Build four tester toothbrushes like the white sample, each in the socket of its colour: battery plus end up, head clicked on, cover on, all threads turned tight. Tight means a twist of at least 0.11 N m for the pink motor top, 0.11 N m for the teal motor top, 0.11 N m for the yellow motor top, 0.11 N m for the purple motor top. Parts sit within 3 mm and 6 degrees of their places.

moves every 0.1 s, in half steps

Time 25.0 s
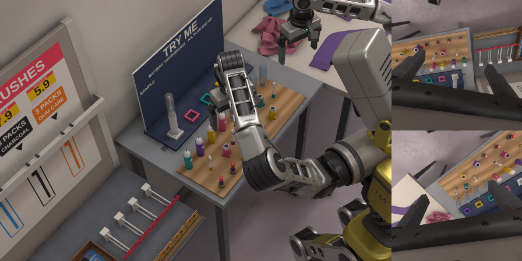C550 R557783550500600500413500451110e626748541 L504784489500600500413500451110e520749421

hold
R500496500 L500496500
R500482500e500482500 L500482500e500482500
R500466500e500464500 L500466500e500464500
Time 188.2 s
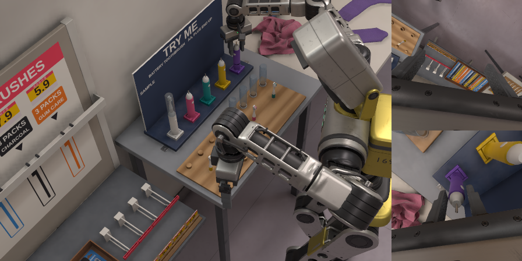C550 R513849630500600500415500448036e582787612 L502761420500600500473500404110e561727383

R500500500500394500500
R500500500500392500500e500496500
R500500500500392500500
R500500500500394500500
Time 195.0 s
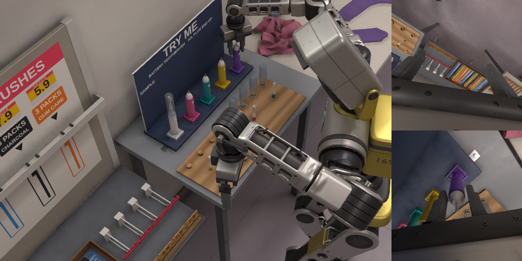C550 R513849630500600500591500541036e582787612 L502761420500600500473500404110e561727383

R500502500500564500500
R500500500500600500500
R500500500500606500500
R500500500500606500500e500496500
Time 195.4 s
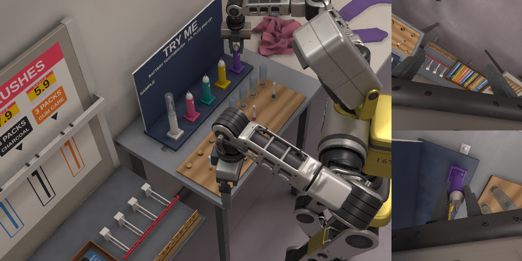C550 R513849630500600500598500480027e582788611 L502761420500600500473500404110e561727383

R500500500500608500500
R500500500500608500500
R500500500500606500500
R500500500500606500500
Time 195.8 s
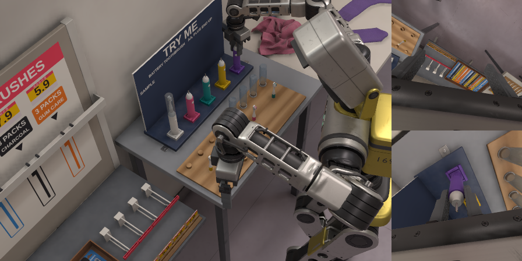C550 R512850630500600500552500415027e582788611 L502761420500600500473500404110e561727383

R500500500498608499500e494494500
R501500498498608499500
R501500498500606500500
R501500498500606500500
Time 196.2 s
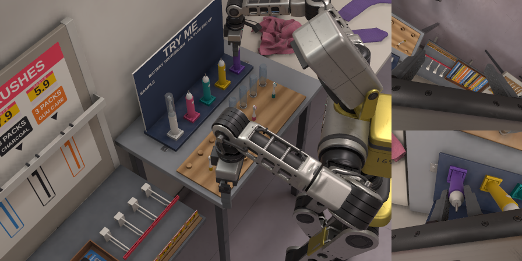C550 R512850630500600501474500404027e582787612 L502761420500600500473500404110e561727383

R501500498498606499500
R500500500498606499500
R500500500498608499500e498496499
R501500498499608502500
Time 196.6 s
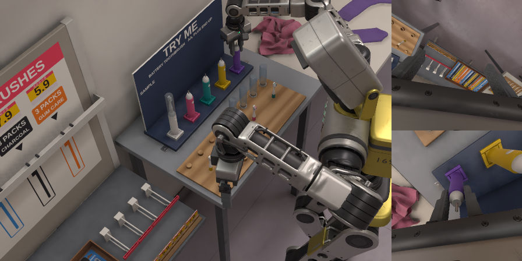C550 R512850630500600500412500453027e582787611 L502761420500600500473500404110e561727383

R501500498500606500500
R498500499500606500500
R498500499498608499500
R500500500499608502500e499494502
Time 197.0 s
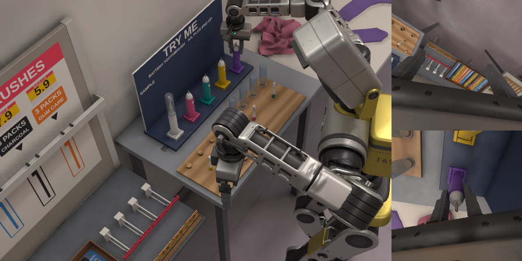C550 R512850630501600500405500533027e582788611 L502761420500600500473500404110e561727383

R501500498499606502500
R501500498500606500500
R500500500500592500510
R500500500500518500509
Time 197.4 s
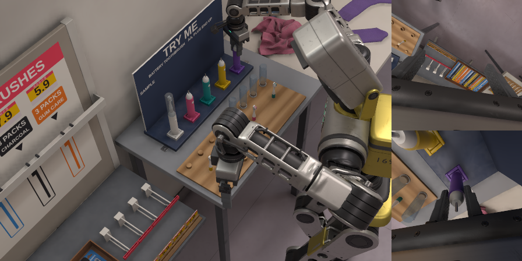C550 R512850630500600500455500589037e582787611 L502761420500600500473500404110e561727383

R500500500498440499500
R500500500498404499500
R500500500500398500500e503494500
R500500500500398500500
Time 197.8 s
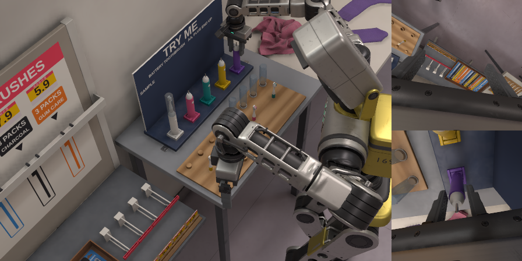C550 R513850630500600500412500548036e582787611 L502761420500600500473500404110e561727383

R500500500500398500500
R500500500500398500500
R500500500500398500500
R500500500500398500500
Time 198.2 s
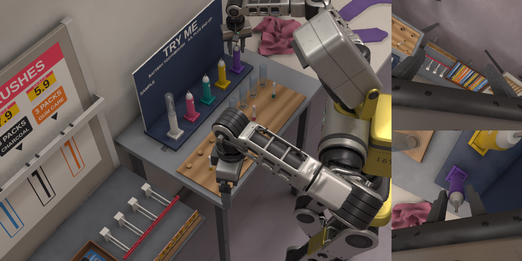C550 R513850630500600500404500473036e582788611 L502761420500600500473500404110e561727383

R500500500500398500500e503494500
R500500500500398500500
R500500500500398500500
R500500500500398500500
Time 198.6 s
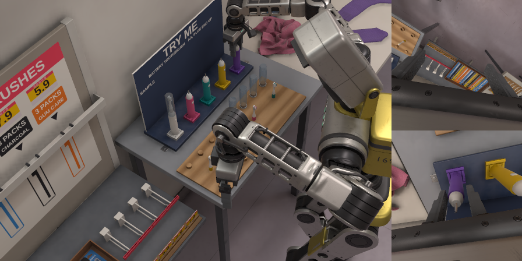C550 R513850630500600500451500413036e582787611 L502761420500600500473500404110e561727383

R500500500500398500500
R500500500500398500500
R500500500500398500500e496492502
R500500500500398500500
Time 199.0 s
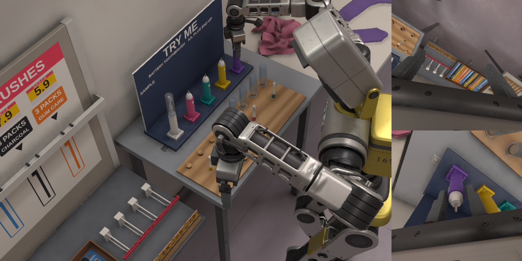C550 R512850630500600500527500404036e582787611 L502761420500600500473500404110e561727383

R500498500500398500500
R500500500500398500500
R500500500500398500500
R500500500500398500500
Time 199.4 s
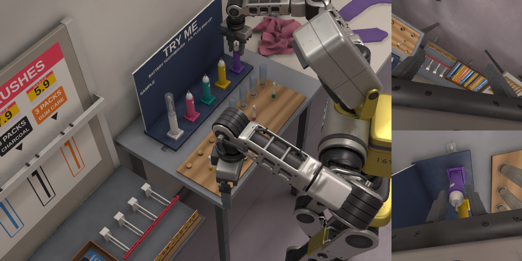C550 R512850630500600500587500450036e582787611 L502761420500600500473500404110e561727383

R500500500500404500500
R502502501500440500500
hold
R499500502502498501500
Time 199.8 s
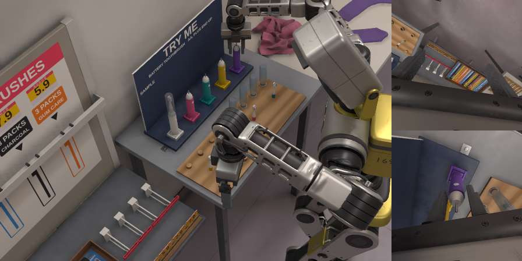C550 R513850630500600499600500494036e582788611 L502761420500600500473500404110e561727383

R500498500502500501486
hold
hold
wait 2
R498500499500500500495
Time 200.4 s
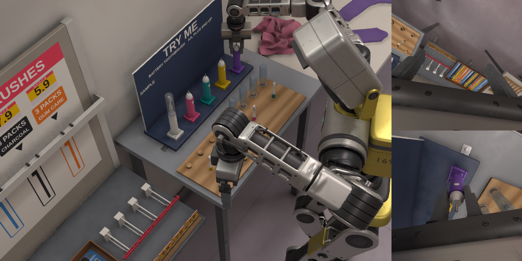C550 R513850630499600500600501494027e583788612 L502761420500600500473500404110e561727383

hold
hold
R500500500498544499500e498494499
R500500500498586499500
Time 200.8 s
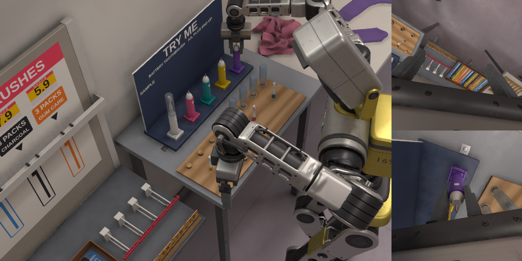C550 R513850630500600500598500481027e582787611 L502761420500600500473500404110e561727383

R500500500500598500500
R500500500500600500500
R500500500500602500500
R500500500500600500500e503494500
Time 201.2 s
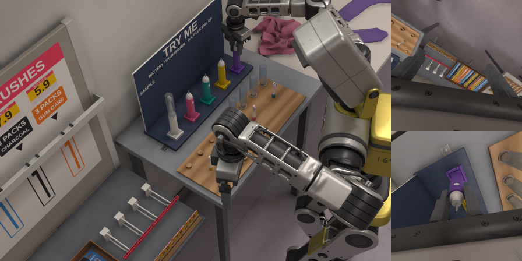C550 R512850630500600500558500418027e582788611 L502761420500600500473500404110e561727383

R501500498500600500500
R501500498500600500500
R500500500498600499500
R500500500497600500500
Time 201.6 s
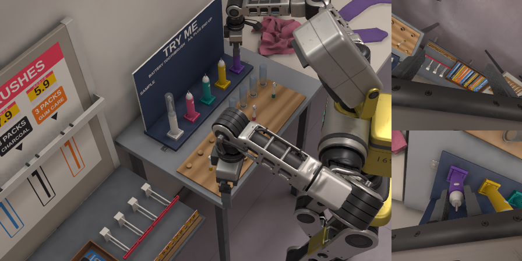C550 R512850630500600501486501401027e582788611 L502761420500600500473500404110e561727383

R501500498500602500500
R501500498500596500500e499492502
R500500500499560502500
hold
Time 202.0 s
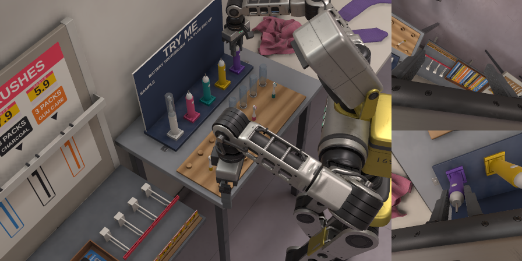C550 R513850630500600500430500428027e582787611 L502761420500600500473500404110e561727383

R500500500500506500500
hold
hold
R500500500500500500516
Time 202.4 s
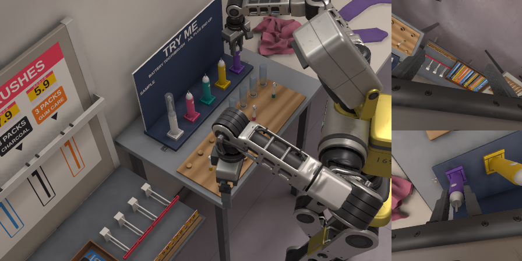C550 R513850630500600500429500430027e582787611 L502761420500600500473500404110e561727383

hold
hold
hold
hold
hold
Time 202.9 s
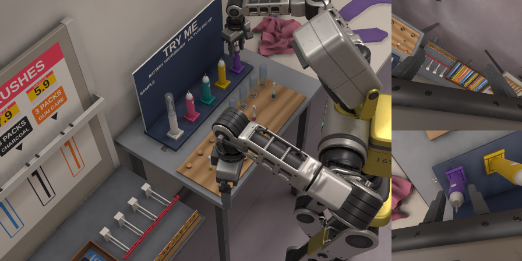C550 R513850630500600500429500430043e582787611 L502761420500600500473500404110e561727383

R500490500500500500486
R498478499
R501462496
R502448489
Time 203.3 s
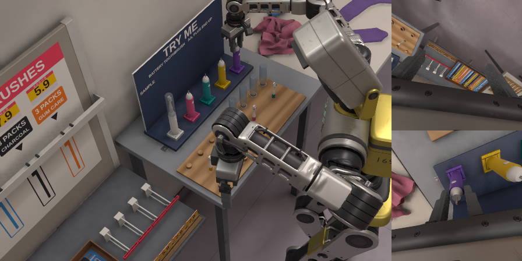C550 R513844629500600500429500430029e582786612 L502761420500600500473500404110e561727383

R506442466
R511448438500498500500
R517464419498496499500
R519482408498494499500
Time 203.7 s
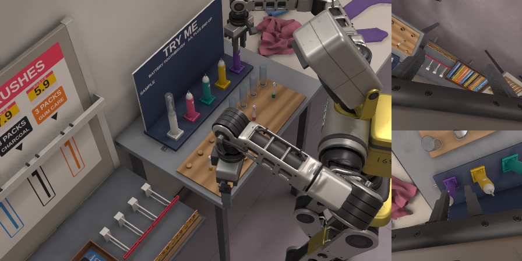C550 R515834615500600500431500428029e587783613 L502761420500600500473500404110e561727383

R519496405500492500500
R520506404500492500500
R519514402498494499500
R518520404498494499500
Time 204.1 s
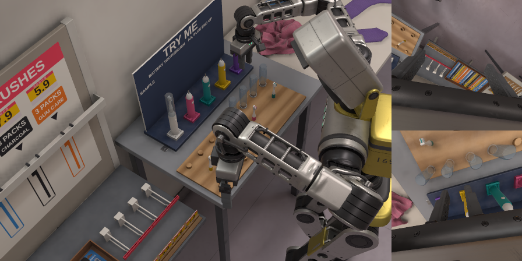C550 R520836593500600501435501424029e589784613 L502761420500600500473500404110e561727383

R518526407497492500500e490502499
R518532409497492500500e481500497
R517538414498494499500
R516544418500496500500
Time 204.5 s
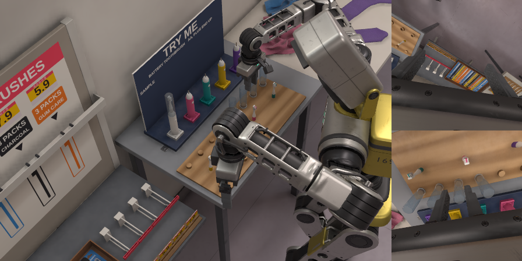C550 R524843574500600500438500421029e585785612 L502761420500600500473500404110e561727383

R513546437500496500500
R510544455
R505534476
R501522490
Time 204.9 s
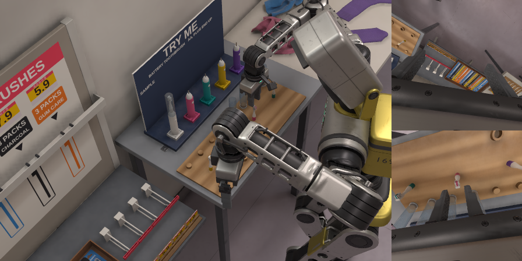C550 R525852565500600500440500420029e580788611 L502761420500600500473500404110e561727383

R500512497
hold
hold
hold
R500510500
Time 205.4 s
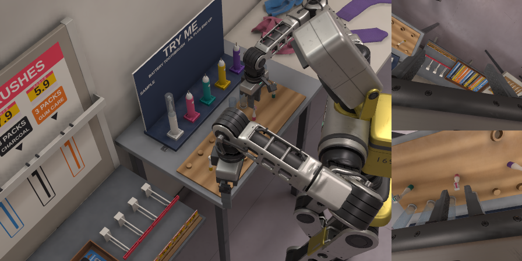C550 R525853565500600500440500420029e580789611 L502761420500600500473500404110e561727383

R500524500
R500544500
R500562500
R500570500
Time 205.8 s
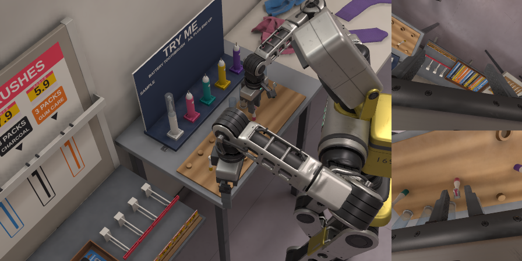C550 R525862565500600500440500420029e579792610 L502761420500600500473500404110e561727383

R500568500
R500550500499500502500
R500530500
R500514500
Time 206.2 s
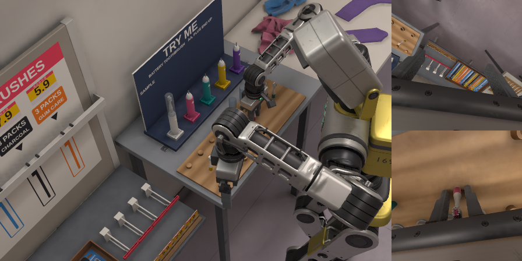C550 R525873565500600500440500420029e578797609 L502761420500600500473500404110e561727383

hold
hold
R500498500500500500471
hold
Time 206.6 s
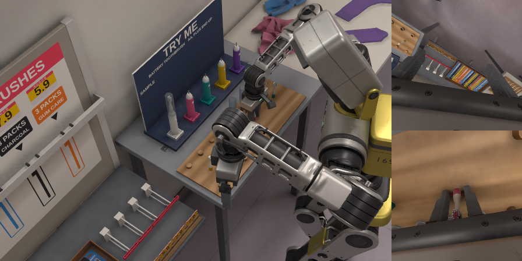C550 R525874565500600500440500420014e578797609 L502761420500600500473500404110e561727383

R500500500
hold
hold
hold
R500490500
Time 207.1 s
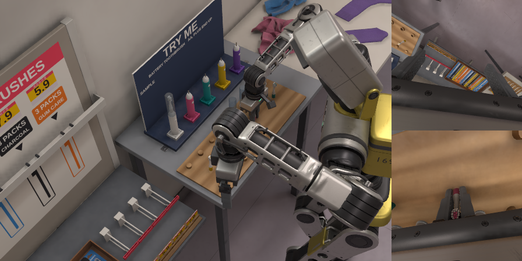C550 R525874565500600500440500420013e578797609 L502761420500600500473500404110e561727383

R500476500e500484503
R498452499
R496432499
R480418504
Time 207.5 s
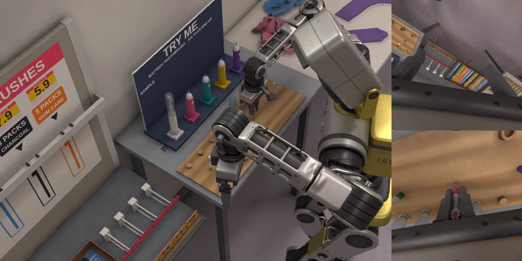C550 R524862565499600500440499420013e579793610 L502761420500600500473500404110e561727383

R461412505
R441416504
R425426506
R416438509e436474476
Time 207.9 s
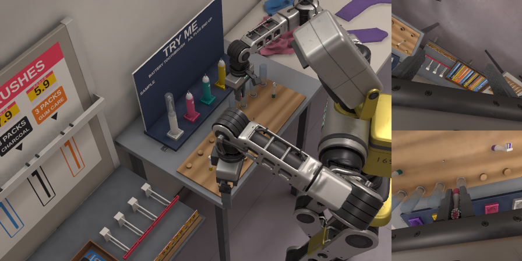C550 R510844566500600499440500420013e571787608 L502761420500600500473500404110e561727383

R409446510
R403454511
R401462509
R399472510
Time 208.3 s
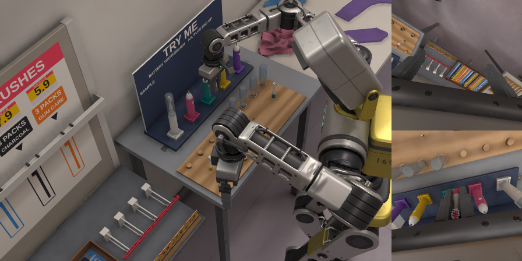C550 R489834569500600499440500420013e556783600 L502761420500600500473500404110e561728383

R397480511
R409490510
R424500508e444490443
R447506506
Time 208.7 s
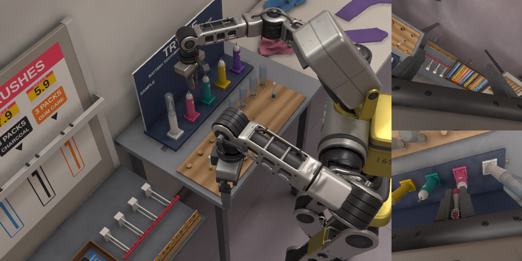C550 R470832570501600499440500420013e542781587 L502761420500600500473500404110e561727383

R466508505
R486508504
hold
hold
